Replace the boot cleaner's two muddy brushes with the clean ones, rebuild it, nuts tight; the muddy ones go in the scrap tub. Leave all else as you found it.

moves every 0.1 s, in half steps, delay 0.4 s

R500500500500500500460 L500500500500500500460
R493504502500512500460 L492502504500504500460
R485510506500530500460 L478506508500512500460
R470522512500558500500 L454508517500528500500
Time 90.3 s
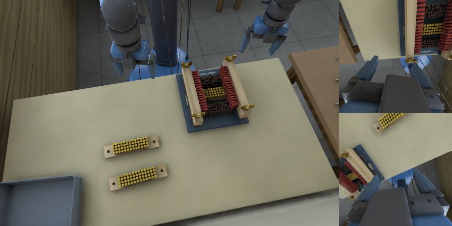C567 R467635348500600500401500511094e442598421 L572645379500600500401500511094e537612446

R455532518500586500500 L428504527500544500500
R446540521500602500466 L406504535500554500500
R444540520500606500500 L392504540500560500500
R446540521500606500500 L388506542500564503500
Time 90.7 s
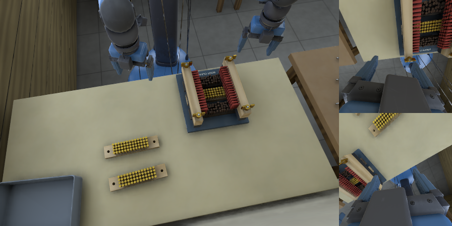C567 R465637349500600500404500528087e441599421 L569646380500600500402500518094e536612448

R448540520500604500500 L389510540500566503460
R458534515499588502500 L389512540500566503473
R470522509499564502500 L391510542502566501500
R482512506500538500500 L389510540500566500500
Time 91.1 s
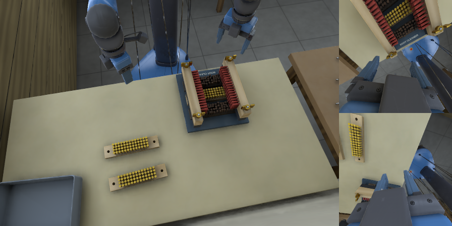C567 R453645353500600500451500587046e435603428 L547647388501600500418501558080e531612461

L388510539500566503500
L393510538500562503500
L402508535500556503500
R500500500 L422506528500544503500
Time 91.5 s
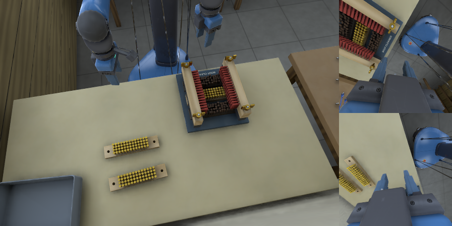C567 R444652356500600500508500600046e431606434 L523650397501600500457500590046e535611473

L448504518502530501500
L473504509502516501500
hold
hold
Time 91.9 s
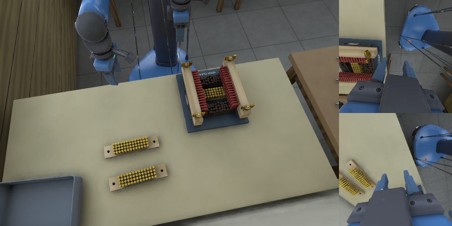C567 R444652356500600500511500599046e431606434 L501652405501600500501500600046e543610471

L500498500
B502503503
B508511511
B516522522
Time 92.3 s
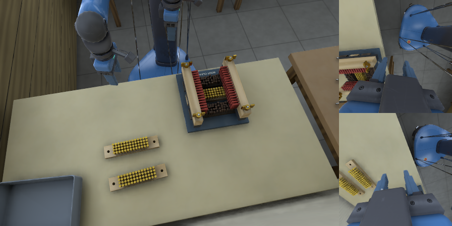C567 R444652356500600500511500599046e431606434 L496652407500600500511500599046e544611468

B523533533
B528540540
B531545544
B531546546
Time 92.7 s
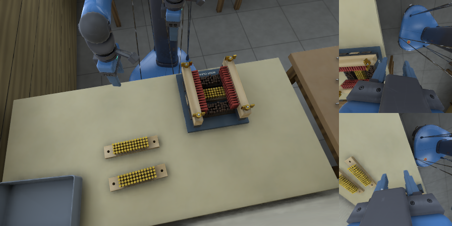C567 R448652354501600500508500600046e433607432 L499652406501600500509500600046e546611468

B530545545
B526540540
B522532533
B516523525
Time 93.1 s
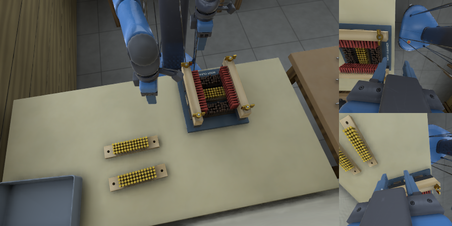C567 R483653335500600500496500600046e455607413 L527652393500600500496500600046e562611462

B509512514
hold
hold
hold
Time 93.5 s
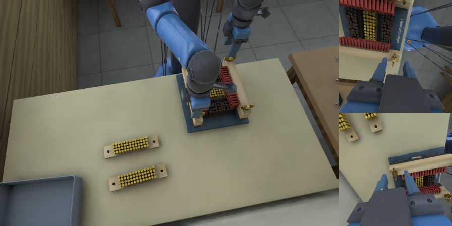C567 R516652324499600500484500599046e481606397 L553652386500600500485500599046e581611459

hold
hold
hold
hold
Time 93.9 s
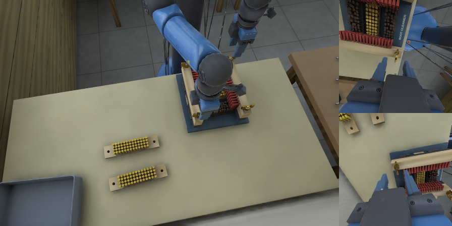C567 R519652323500600500483500599046e485606394 L555652386500600500483500599046e584611459

hold
hold
hold
R499502502 L499502502
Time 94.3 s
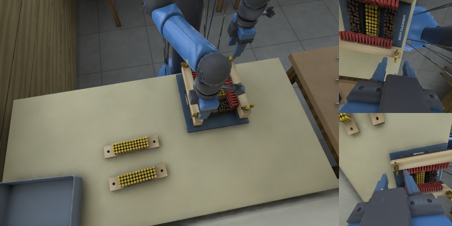C567 R520652323500600500483500599046e485606394 L555652386500600500483500599046e584611459

R503514500e500514500 L503514500e500514500
R503528500e500530500 L503528500e500530500
R501528498e500532500 L501530498e500534500
R498516499e500520500 L498518499e500520500
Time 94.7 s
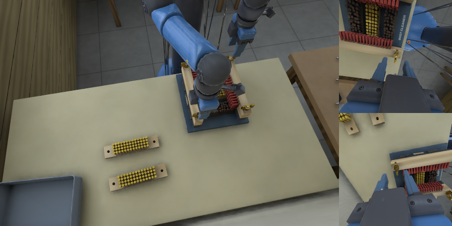C567 R519652323500600500483500599046e485606394 L555652386500600500483500599046e584611458

hold
R499500502
hold
L502500501
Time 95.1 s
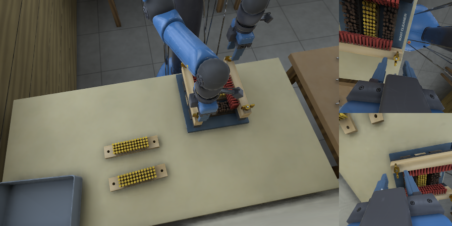C567 R519658323500600500483500599046e485611394 L555658386500600500483500599046e584616459

hold
R502504501 L502504501
R499512504 L502510504
R498524506500502500500 L501522506
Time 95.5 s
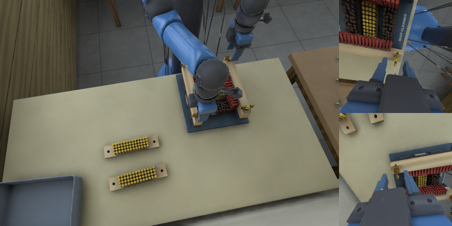C567 R519658323500600500483500599046e485612394 L555658386500600500483500599046e584616458

R499536504 L499536504
R500538503 L500538503500502500500
R500528503 L502528501
R500516500 L500516500
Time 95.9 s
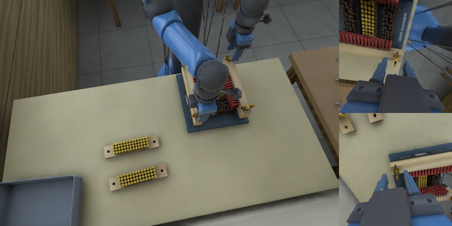C567 R519660324500600500483500599046e485612395 L555660386500600500483500599046e584616459

R500506500
hold
hold
hold
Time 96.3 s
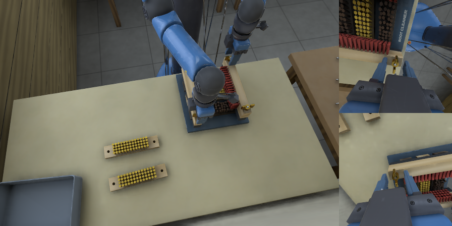C567 R519667324500600500484500599046e485613396 L555667387500600500484500599046e585616461

R500500500500500500460 L500500500500500500460
R500500500500500500460 L500500500500500500460
R500500500500500500460 L500500500500500500460
L500500500500500500460
R500498500500500500461
hold
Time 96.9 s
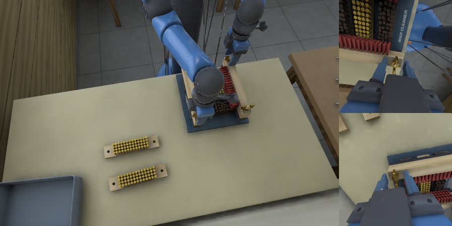C567 R519667324500600500484500599046e484613396 L555667387500600500484500599046e585616461

hold
hold
R500498500500492500500 L500498500500492500500
R500498500500454500500 L500498500500454500500
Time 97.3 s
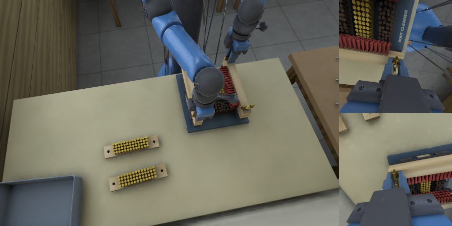C567 R519667324500600500484500599018e484613396 L555667387500600500484500599018e585616461

R500498500500412500500 L500498500500412500500
R500498500500394500500 L500498500500394500500
R500498500500392500500 L500498500500390500500
R500498500500392500500 L500498500500390500500
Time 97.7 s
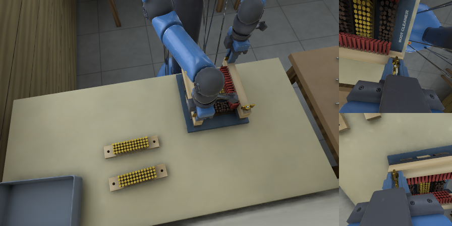C567 R519667324500600500476500597018e484613396 L555667387500600500477500597018e585616461

R500498500500390500500 L500498500500390500500
R500498500500390500500 L500498500500392500500
R500498500500390500500 L500498500500392500500
R500498500500392500500 L500498500500390500500
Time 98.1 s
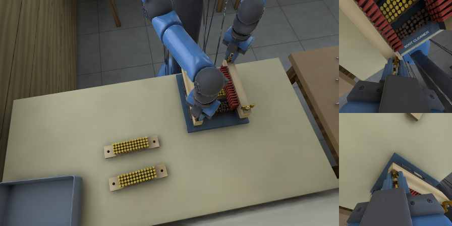C567 R519667324500600500414500551018e484613396 L555667387500600500414500551018e585616461

R500498500500392500500 L500500500500390500500
R501498498500390500500 L502500501500392500500
R501498498500390500500 L502500501500392500500
R501498498500398500500 L502500501500398500500
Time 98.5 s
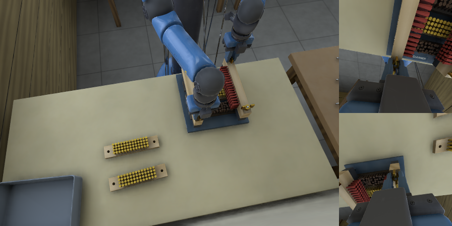C567 R519667324500600500405500470018e484613396 L555667387500600500404500470018e585616461

R501498498500412500500 L502500501500412500500
R502498501500448500500 L502500501500446500500
hold
R502500501500498500500
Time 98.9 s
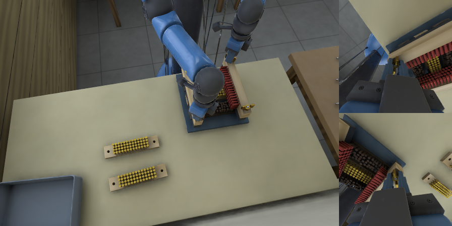C567 R519667324500600500457500410018e484613396 L555667387500600500457500410018e585616461

hold
R502500501500500500528 L502500501500500500528
hold
hold
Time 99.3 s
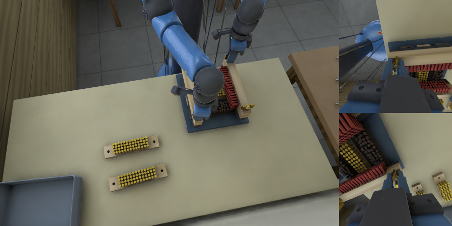C567 R519667324500600500488500401018e484613396 L555667387500600500489500401018e585616461

hold
hold
R500498500
R497498498 L497498498
R482496494500496500500 L484496495500498500500
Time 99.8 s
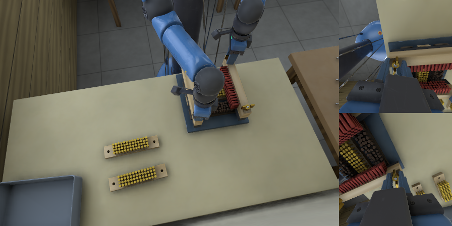C567 R519667324500600500488500401020e484613396 L555667387500600500489500401032e585616461

R470496489500494500500 L470494489500494500500
R465494483500494500500 L464494482500494500500
R466494476500494500500 L467494474500494500500
R480496467500494500500 L482496468500494500500
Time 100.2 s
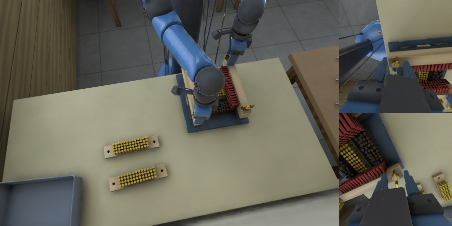C567 R519667324500600500489500401046e485613396 L555667387500600500489500401046e585616461

R497498462500494500500 L497498462500494500500
R514498463500494500500 L514498463499492502500
R530498468500494500500 L530500468500494500500
R552500480500494500500 L550500478500494500500
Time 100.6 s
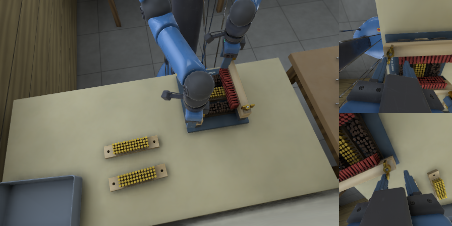C567 R512666320500600500494500400046e483613395 L548666382500600500494500400046e583617454

R565500495500494500500 L563500494500494500500
R559498513498494499500 L559500513498494499500
R542498528498494499500 L542500528498494499500
R522498537500494500500 L522500537500494500500
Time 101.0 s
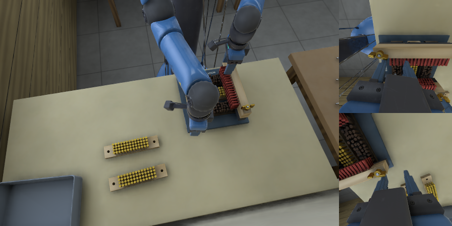C567 R516666312500600500499500400046e485609387 L552666375500600500499500400046e580618449

R502498542500494500500 L503498541500494500500
R485500539500494500500 L485498539501494498500
R468500531500494500500 L468500531501494498500
R452500513501494498500 L452500516500494500500
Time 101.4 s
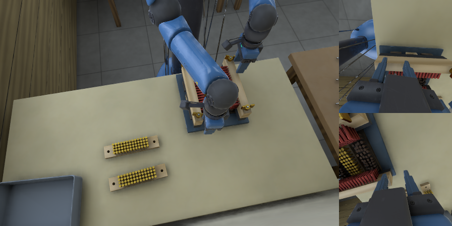C567 R527666315500600500504500400046e490608386 L563666378500600500504500400046e580617455

R440500499501494498500 L442498500500494500500
R445500482500494500500 L445498482500494500500
R462500470500492500500 L462498470502494501500
R484500462502492501500 L485500460502494501500
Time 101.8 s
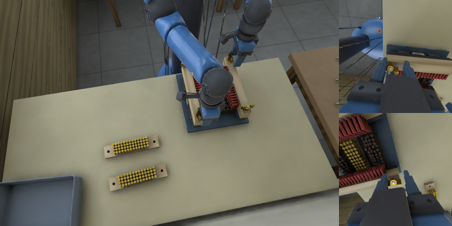C567 R522666323500600500509499400046e487611393 L559666385500600500509500400046e583616461

R504498460500494503500 L505500458499492502500
R523498465499494502500 L523500465499492502500
R540498475498494499500 L537500476500494500500
R555498492498494499500 L552498492500494500500
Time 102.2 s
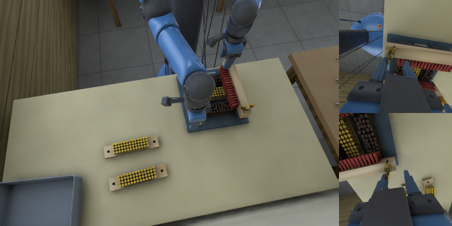C567 R512666319501600500514500401046e483612393 L549665381500600500513500401046e583617454

R562498508500494500500 L561498510500494500500
R555498523500494500500 L554500525498494499500
R537498534500494500500 L537500534498494499500
R513500541500494500500 L515498540500494500500
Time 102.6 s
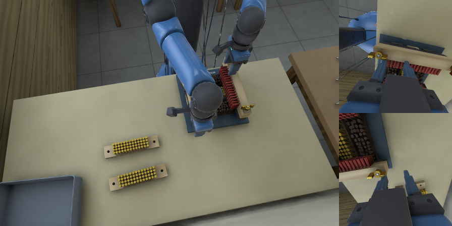C567 R518666312500600500519500402046e486609386 L554665375500600500519500402046e580618449

R495500542500494500500 L493498541500494500500
R476500534500494500500 L476500534501494498500
R464500523500494500500 L463500524501494498500
R451500504500494500500 L451500504500494500500
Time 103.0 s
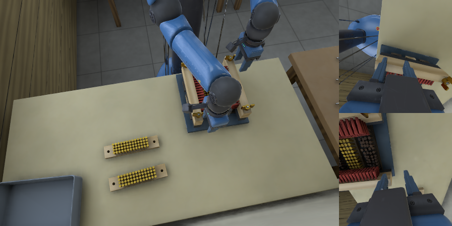C567 R528665317500600500524500403046e491608387 L564665380500600500524500403046e581617457

R441500487500494500500 L441500487500494500500
R451500472500494500500 L451498472500494500500
R468500462501492498500 L470498464502494501500
R492498458500492500500 L494500459500494503500
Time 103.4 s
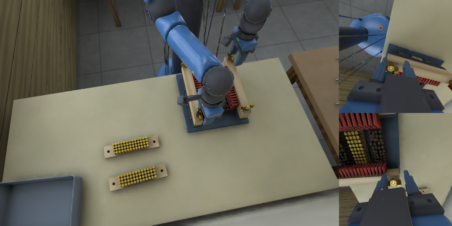C567 R523665323500600500528500404046e487612394 L559665386501600500529500404046e584616462

R512498461499494502500 L512500461499494502500
R531498471499494502500 L528498471500494500500
R542498485500494500500 L541498484500494500500
R555498505500494500500 L554500502498492499500
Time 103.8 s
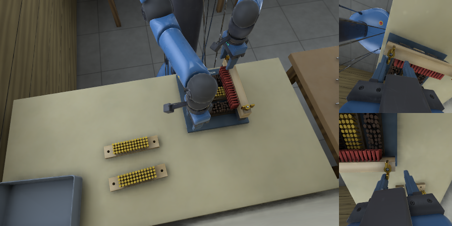C567 R514665317501600500533500406046e484611392 L550665380500600500533500406046e582617453

R560500521500494500500 L560500521498494499500
R548498533498494499500 L548500536500494500500
R529498541498494499500 L529500541500494500500
R505498542500494500500 L506498541500494500500
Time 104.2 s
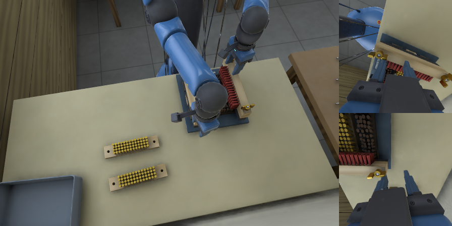C567 R521665312500600500538500407046e488608385 L557665375500600500538500407046e580618450

R486500537500494500500 L486498537500494500500
R472502526501494498500 L469502526500494500500
R460504512501494498500 L460504512501494498500
R451504492500492500500 L452502490501494498500
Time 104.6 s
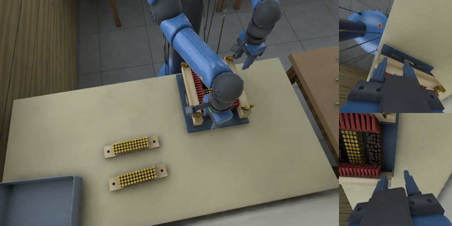C567 R530665319500600499543500410046e491609389 L566665382500600500543500410046e581617459

R449504480502502501500 L450502479500502500500
R475504493502544501500 L477504494500542500500
R504504514500578500500 L506504515500578500500
R512500517500558500500 L512500517499558502500
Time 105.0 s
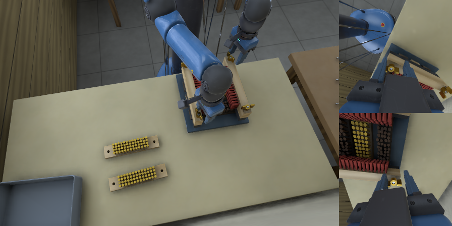C567 R522665324500600500547500412046e486612395 L559665387500600500547500412046e584616463

R507498511 L505498509499520502500
hold
R498500499500500500500
hold
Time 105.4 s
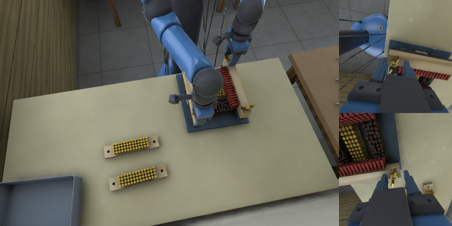C567 R518666323500600500518500402046e484613396 L554666386501600500518500402046e585616460

hold
hold
R503498502
hold
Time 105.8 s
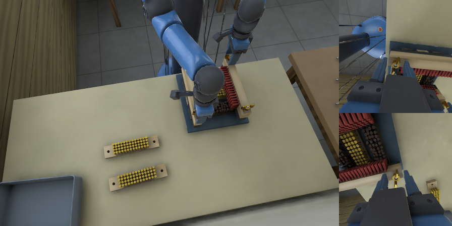C567 R519666324500600500509500400046e484613396 L555666387500600499510499400046e585616461

hold
L500500500
hold
hold
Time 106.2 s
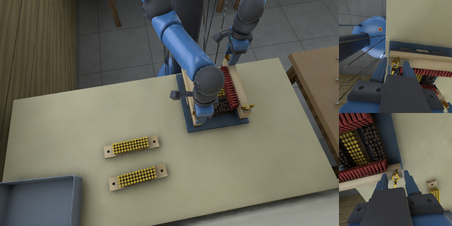C567 R519666324500600500509500400046e484613396 L555666387500600500510500400046e585616461

R500498500500500500460 L500500500500500500460
R500498500500500500460 L500500500500500500460
R500500500500500500460 L500500500500500500460
R500500500 L500498500500500500461
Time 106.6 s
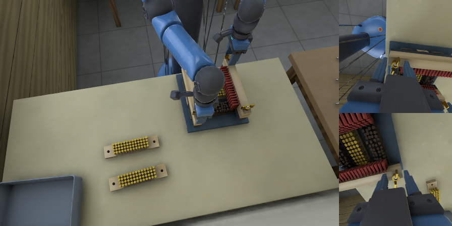C567 R519666324500600500509500400046e484613396 L555666387500600500510500400046e585616461

R500500500500500500466
hold
hold
hold
